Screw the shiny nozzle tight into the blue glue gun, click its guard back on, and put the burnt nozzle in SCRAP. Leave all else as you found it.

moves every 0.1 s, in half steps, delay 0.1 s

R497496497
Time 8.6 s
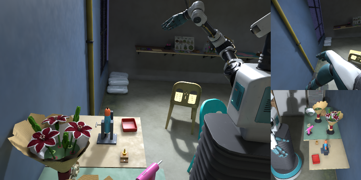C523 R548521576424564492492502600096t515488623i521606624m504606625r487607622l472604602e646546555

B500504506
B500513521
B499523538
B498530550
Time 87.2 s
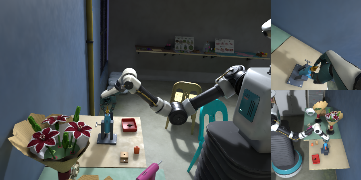C523 R469626471500600501401501489011t515529624i515566626m506544572r491540563l478539559e559618465

R503494497498374499500m500500502r500500502
R503494499496380499500m500500502
R503494499496388500500t500505500i501493500r499500502
R503494499497406501500m500500501
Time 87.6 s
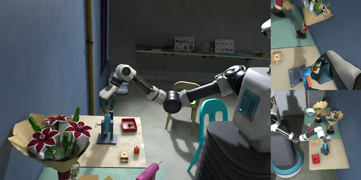C523 R469626471500600501440501420010t515529624i515565626m506544574r490540565l478539560e553606476

R503494497499428502500i501495499r500500501
R503494497500458500500t500504500i500498499
Rt500502499i501493498
Rt501509497i502487497m500500498r500500498l501500498
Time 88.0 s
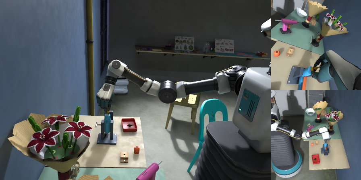C523 R468625471500600500470500405006t515532625i515563626m506544574r490540566l478539560e547595475

R504496500t501515495i503481494m500500497r500500497
Rt501517494i503480493m500500497l501501497
Rm500500497r500500497
R504496500500516500500t502516495m500500497r500500497l501500497
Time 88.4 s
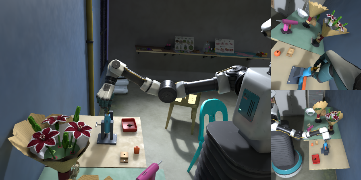C523 R468626471500600500470500405004t515533624i515561626m506544571r490540563l479540557e547595475

R504496500500546500500m500500497r500500497l500500498
R504496500500578500500m500500497r500500497l500500498
R504496500502602501500m500500497r500500497l500500498
R504496500500616500500
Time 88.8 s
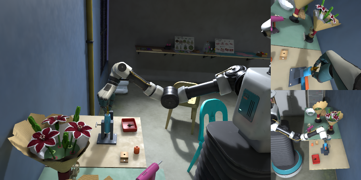C523 R468626471500600500432500427004t515534624i515562626m506544567r490540559l479540554e554609476

R503496499500626500500m500500497r500501498l500501498
R503496499500628500500
R504496500502630501500
R504496500502630501500m500501498r499501499l500501499
